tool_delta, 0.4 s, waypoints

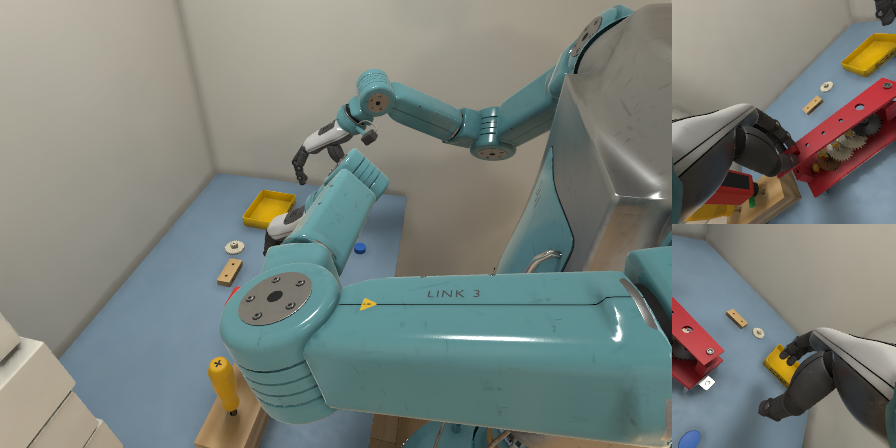R -31 483 743, 0 100 0, -99 0 17, 69, tips 15 4 124, 24 89 125, 6 89 125. L -71 494 491, 0 100 0, 97 0 -23, 7, tips 15 -37 124, 24 -58 125, 6 -59 124. Base. Camera 657, 0 63 77, 100 0 0

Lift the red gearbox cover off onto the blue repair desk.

R569495514500500484482t500513500i500491500m500491500 L444545500501501500493t503486495i498509497m500504498 B500500500
